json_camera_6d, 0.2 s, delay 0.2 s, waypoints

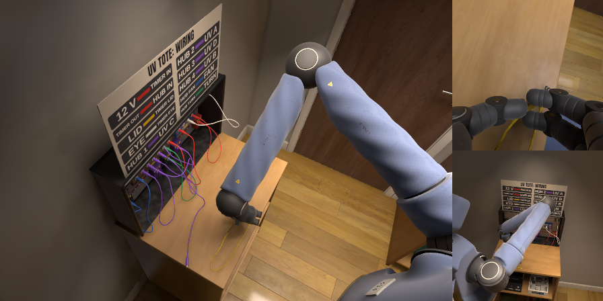R 72 261 1168, 15 32 94, 95 20 -22, 0, tips 0 -12 158, 15 8 159, -15 5 160. Base. Camera 1132, 7 -61 -79
{"arm": {"position": [0.072, 0.261, 1.168], "rotation": [0.259, -0.926, 0.275, 0.955, 0.203, -0.217], "gripper": 0.000, "thumb": [0.000, -0.012, 0.158], "index": [0.015, 0.008, 0.159], "middle": [-0.015, 0.005, 0.160]}, "base": [0.000, 0.000, 0.000]}

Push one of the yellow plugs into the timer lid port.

{"arm": {"position": [0.073, 0.237, 1.138], "rotation": [0.387, -0.886, 0.258, 0.915, 0.333, -0.228], "gripper": 0.000, "thumb": [0.000, -0.010, 0.156], "index": [0.015, 0.007, 0.158], "middle": [-0.015, 0.002, 0.158]}, "base": [0.000, 0.000, 0.000]}
